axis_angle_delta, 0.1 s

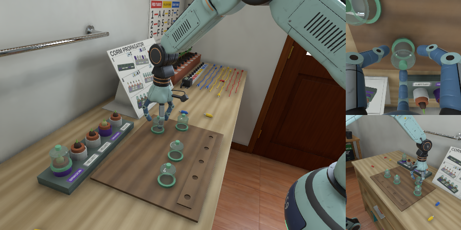R 537 -192 58, -1 0 -100, 46 89 0, 56, tips 0 -36 146, 31 18 147, -31 18 146. Base. Camera 279 454 481, 26 -83 -49, -93 -35 11

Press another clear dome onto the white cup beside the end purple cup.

position: 0.0 0.0 -0.3; rotation: -0.18 -0.98 0.04 0.2; index: 0.0 0.0 0.0; middle: 0.0 -0.1 0.0
base: 0.0 0.0 0.0
